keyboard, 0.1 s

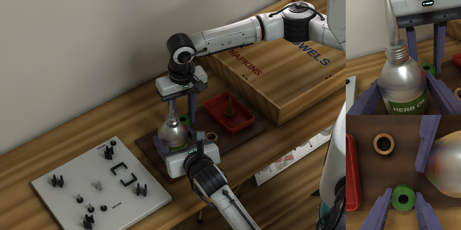R -8 1170 1099, 0 100 0, -92 0 -39, 42. L -35 1136 1011, -34 37 86, 93 0 37, 79. Base. Camera 2013, -2 72 69, 100 3 0

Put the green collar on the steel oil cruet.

R> r2 x10 L> x10
